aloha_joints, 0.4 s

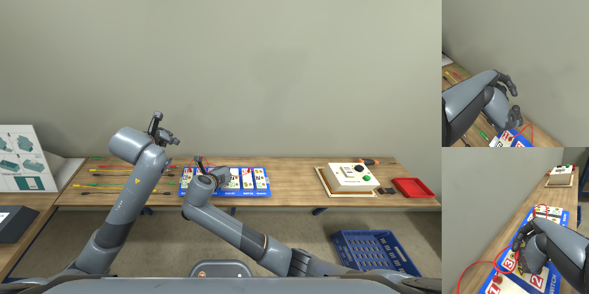R joints 11 4 -59 99 -38 -98 150, 493 20 72, 65 30 -70, 24 -95 -18, 0, tips 6 46 103, 24 43 105, 6 45 63, -14 43 56. L joints 5 24 -19 137 1 -89 99, 532 178 228, 46 -55 -70, -64 -75 16, 9, tips 17 -28 107, 26 -64 109, 6 -44 75, -13 -40 67. Torso joints 722. Base. Head 0 48. Camera 129 0 625, 67 0 -74, 0 -100 0
[0.081, 0.421, -0.324, 2.393, 0.026, -1.549, 1.726, 0.10, 0.017, -0.028, 0.107, 0.026, -0.064, 0.109, 0.006, -0.044, 0.075, -0.013, -0.040, 0.067, 0.185, 0.064, -1.022, 1.733, -0.660, -1.704, 2.625, 0.00, 0.006, 0.046, 0.103, 0.024, 0.043, 0.105, 0.006, 0.045, 0.063, -0.014, 0.043, 0.056, 0.722, 0.000, 0.000, 0.000, -0.001, 0.836]

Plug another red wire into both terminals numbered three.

[0.081, 0.420, -0.324, 2.393, 0.026, -1.549, 1.726, 0.10, 0.017, -0.028, 0.107, 0.026, -0.064, 0.109, 0.006, -0.044, 0.075, -0.013, -0.040, 0.067, 0.185, 0.063, -1.021, 1.736, -0.658, -1.705, 2.622, 0.00, 0.019, 0.058, 0.100, 0.023, 0.034, 0.099, 0.006, 0.045, 0.063, -0.014, 0.043, 0.055, 0.722, 0.000, 0.000, 0.000, -0.002, 0.836]
